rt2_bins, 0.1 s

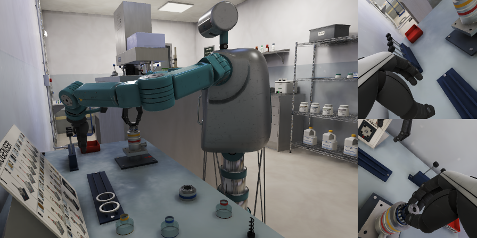R 444 156 188, 0 0 -100, 81 59 0, 15, tips 15 32 124, 25 62 125, 7 61 125. L 498 432 152, 0 0 -100, -71 71 0, 52, tips 15 -13 125, 24 -80 126, 7 -80 126. Base. Camera -109 1109 393, 32 -93 -18, -95 -32 -3

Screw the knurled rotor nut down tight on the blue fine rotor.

0 129 128 128 128 128 85 253 127 121 130 129 132 129 128 131 129 128 128 128 128 128 128 116 128 128 128 128 128 128 128 128 128 128 128 128
